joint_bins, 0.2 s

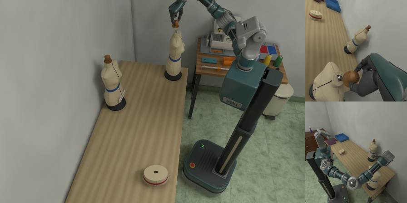R joints 97 50 -61 66 110 -98 -44, 584 -265 1273, 0 2 -100, 35 93 2, 16, tips 15 24 124, 15 66 125, 6 45 63, -10 43 55, -22 42 50. Torso joints 757. Base. Camera -1 988 2113, 33 -54 -78, -85 -52 0

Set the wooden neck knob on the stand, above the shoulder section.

121 137 130 147 131 134 136 3 128 128 128 128 128 128 128 128 128 128 128 128 128 128 128 128 128 128 128
